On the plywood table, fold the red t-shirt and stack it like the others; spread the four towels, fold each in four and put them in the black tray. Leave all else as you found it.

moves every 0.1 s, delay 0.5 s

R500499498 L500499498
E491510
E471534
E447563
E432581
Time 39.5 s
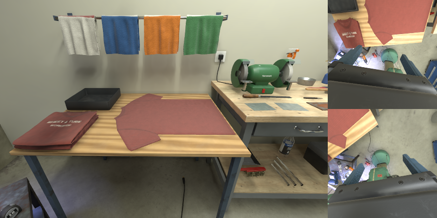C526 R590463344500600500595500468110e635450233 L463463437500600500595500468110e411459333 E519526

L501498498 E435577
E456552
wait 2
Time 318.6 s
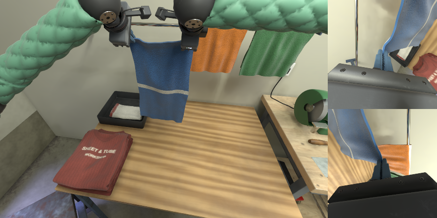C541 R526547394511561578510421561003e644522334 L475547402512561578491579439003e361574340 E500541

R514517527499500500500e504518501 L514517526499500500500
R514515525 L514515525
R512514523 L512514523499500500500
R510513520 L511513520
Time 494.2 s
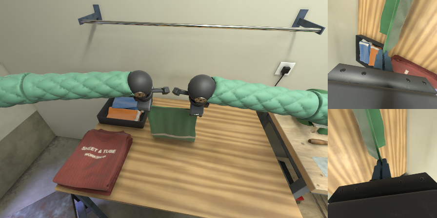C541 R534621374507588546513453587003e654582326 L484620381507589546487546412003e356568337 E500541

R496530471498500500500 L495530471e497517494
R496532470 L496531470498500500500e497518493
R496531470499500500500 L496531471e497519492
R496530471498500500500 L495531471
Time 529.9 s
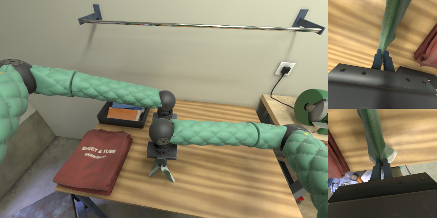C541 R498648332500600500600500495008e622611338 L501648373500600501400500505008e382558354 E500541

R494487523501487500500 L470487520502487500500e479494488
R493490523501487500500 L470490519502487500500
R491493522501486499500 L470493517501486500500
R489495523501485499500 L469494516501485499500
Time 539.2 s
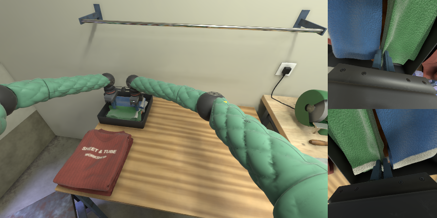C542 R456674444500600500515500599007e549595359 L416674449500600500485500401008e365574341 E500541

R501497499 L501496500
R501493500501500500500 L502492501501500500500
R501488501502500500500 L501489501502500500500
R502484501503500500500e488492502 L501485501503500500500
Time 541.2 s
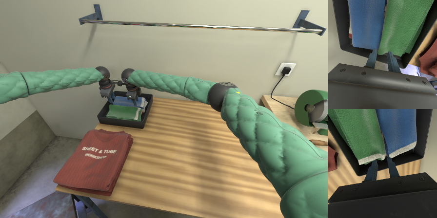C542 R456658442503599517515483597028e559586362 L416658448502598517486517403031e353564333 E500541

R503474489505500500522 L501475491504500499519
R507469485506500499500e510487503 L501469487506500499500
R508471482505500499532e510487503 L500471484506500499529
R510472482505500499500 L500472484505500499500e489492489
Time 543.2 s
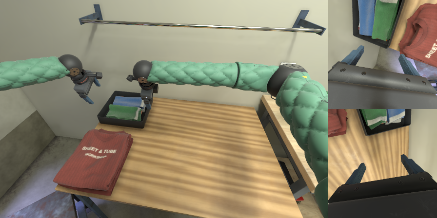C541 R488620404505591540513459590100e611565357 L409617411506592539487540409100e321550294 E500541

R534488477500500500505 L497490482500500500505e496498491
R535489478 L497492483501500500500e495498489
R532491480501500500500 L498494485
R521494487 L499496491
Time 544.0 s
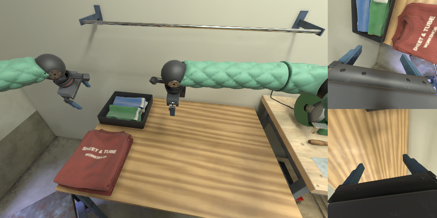C541 R516609384506591542513458590110e640559342 L405609394506591542487542410110e314549279 E500541

hold
L503496497
R502498497
L502498498
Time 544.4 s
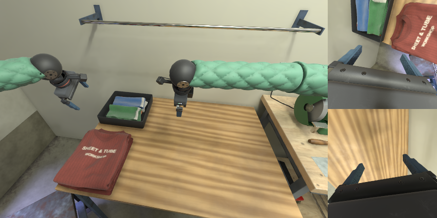C541 R519608382506590542513457590110e641559342 L405608393506591542487542410110e314549279 E500541

hold
hold
hold
hold
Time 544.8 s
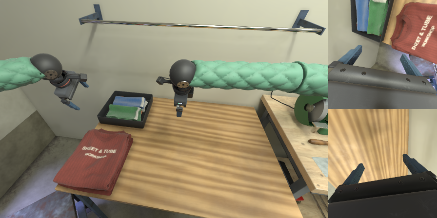C541 R520608382506590542513457589110e641559341 L405608393506591542487542410110e314549279 E500541

hold
hold
hold
hold
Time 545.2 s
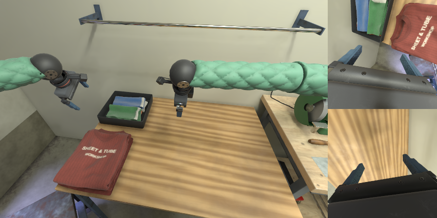C541 R520608382506590542513457589110e641559341 L405608392506591542487542410110e314549279 E500541

hold
hold
hold
hold
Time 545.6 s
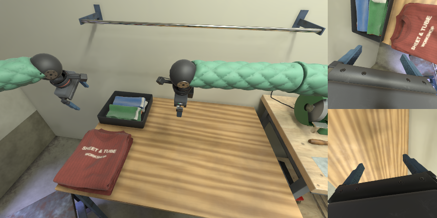C541 R520608382506590542513457589110e641559341 L405608392506591542487542410110e314549279 E500541

hold
hold
hold
hold
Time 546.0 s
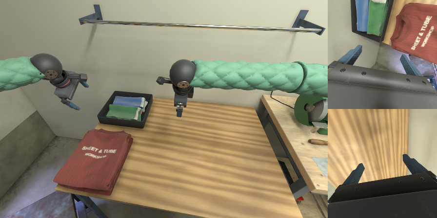C541 R520608382506590542513457589110e641559341 L405608392506591542487542410110e314549279 E500541

done
